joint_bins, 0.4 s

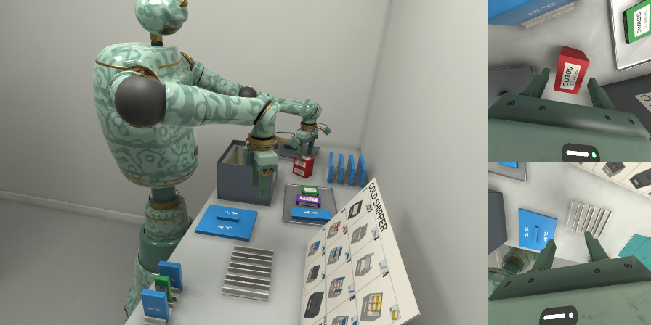R joints 117 66 -123 116 121 -91 53, 397 -331 1092, 0 0 -100, 36 -93 0, 56. L joints 65 15 -55 47 88 -109 19, 590 207 958, -1 0 -100, -64 -77 0, 73. Torso joints 438. Base. Camera 402 -1016 1498, -6 90 -44, 100 8 2

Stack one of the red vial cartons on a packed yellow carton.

128 128 128 128 128 128 128 130 126 128 128 128 124 134 125 170 128 128 128 128
